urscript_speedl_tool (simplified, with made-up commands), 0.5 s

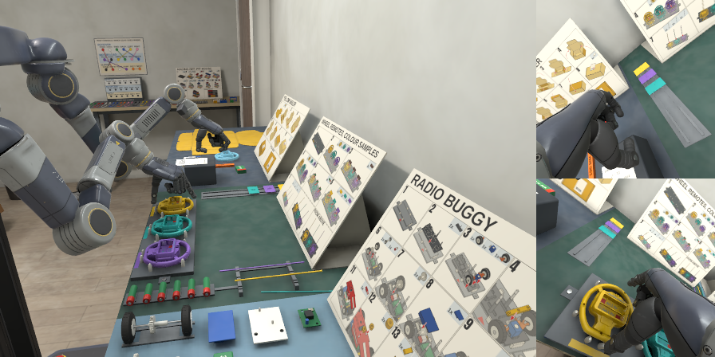R -283 418 998, 6 100 8, 98 -7 17, 71, tips 15 -13 123, 16 104 124, 6 43 74, -10 40 66, -22 39 60. L -197 350 1229, 0 100 0, -99 0 -16, 24, tips 16 -20 106, 16 -74 107, 6 -44 74, -10 -40 66, -22 -39 60. Base. Camera 473, -1 34 94, 100 2 0

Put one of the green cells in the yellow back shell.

right: speedl(in_tool([-0.041, -0.004, -0.026, 0.01, -0.01, -0.18]), a=5)
right: rq_move(129)
right: set_thumb([0.000, 0.036, 0.002])
right: set_index([-0.001, -0.029, 0.002])
right: set_middle([0.000, 0.000, 0.000])
right: set_ring([0.000, 0.000, 0.000])
right: set_little([0.000, 0.000, 0.000])
left: speedl(in_tool([0.000, 0.000, 0.000, 0.00, 0.00, 0.00]), a=5)
left: rq_move(192)
left: set_thumb([0.000, 0.000, 0.000])
left: set_index([0.000, 0.000, 0.000])
left: set_middle([0.000, 0.000, 0.000])
left: set_ring([0.000, 0.000, 0.000])
left: set_little([0.000, 0.000, 0.000])
set_base([0.000, 0.000, 0.000])
